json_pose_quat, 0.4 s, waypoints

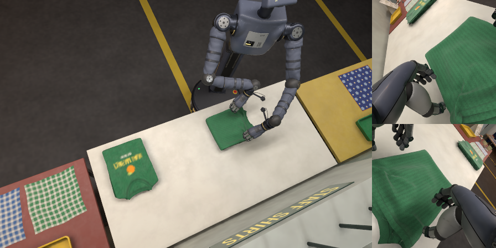R 417 -3 101, -4 3 -100, 75 -66 -5, 57, tips 15 11 125, 21 83 126, 4 83 125, -12 83 122, -28 86 109. L 606 73 100, -1 3 -100, -43 90 3, 57, tips 15 -10 124, 21 -83 125, 4 -83 125, -12 -83 122, -28 -85 109. Base. Camera 1137 -510 1584, -36 9 -93, -4 99 11
{"right": {"position": [0.417, -0.003, 0.101], "rotation": [0.021, -0.912, -0.410, 0.010], "gripper": 0.057, "thumb": [0.015, 0.011, 0.125], "index": [0.021, 0.083, 0.126], "middle": [0.004, 0.083, 0.125], "ring": [-0.012, 0.083, 0.122], "little": [-0.028, 0.086, 0.109]}, "left": {"position": [0.606, 0.073, 0.100], "rotation": [0.003, 0.219, -0.976, -0.016], "gripper": 0.057, "thumb": [0.015, -0.010, 0.124], "index": [0.021, -0.083, 0.125], "middle": [0.004, -0.083, 0.125], "ring": [-0.012, -0.083, 0.122], "little": [-0.028, -0.085, 0.109]}, "base": [0.000, 0.000, 0.000]}

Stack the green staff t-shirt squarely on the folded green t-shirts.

{"right": {"position": [0.419, -0.006, 0.100], "rotation": [0.023, -0.912, -0.410, 0.011], "index": [0.021, 0.084, 0.125], "middle": [0.005, 0.083, 0.126], "ring": [-0.013, 0.084, 0.122]}, "left": {"position": [0.608, 0.068, 0.099], "rotation": [0.007, 0.219, -0.976, -0.018], "middle": [0.004, -0.083, 0.126]}, "base": [0.041, -0.004, -0.198]}
